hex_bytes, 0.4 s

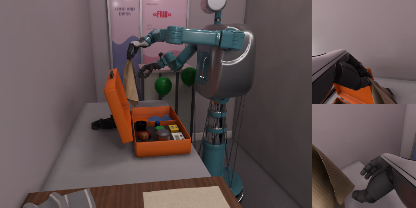R -91 309 1535, -54 64 -54, -70 0 71, 44, tips 15 17 124, 21 77 125, 4 76 125. L -163 174 1422, -47 87 -13, 52 40 75, 0, tips 15 -38 125, 22 -49 125, 5 -46 125. Base. Camera 1340, 0 31 95, 100 0 0

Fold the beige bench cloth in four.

7B67818E169180393B8B58008008008008008008008008007C080289485373A626FFF800800800800800800800800800800800800
